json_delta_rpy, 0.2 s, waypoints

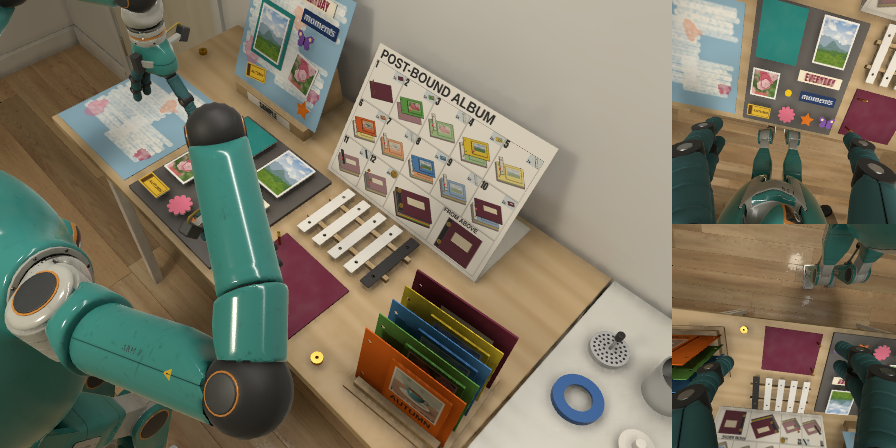R 280 -338 254, 0 0 -100, 0 100 0, 111, tips 0 -65 146, 12 63 147, -12 63 147. L 439 -17 255, 0 0 -100, 0 -100 0, 126, tips 0 75 145, 12 -74 147, -12 -74 147. Base. Camera -46 -753 963, 50 36 -79, 59 -80 1

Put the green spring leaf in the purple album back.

{"right": {"position": {"x": 0.0, "y": 0.0, "z": 0.7}, "grip": 0.67, "thumb": {"thumb_x": 0.0, "thumb_y": 10.7, "thumb_z": -0.6}, "index": {"index_x": 0.0, "index_y": -17.9, "index_z": -0.6}, "middle": {"middle_x": 0.0, "middle_y": -17.9, "middle_z": -0.6}}, "left": {"position": {"x": 0.0, "y": 0.1, "z": -0.1}}}
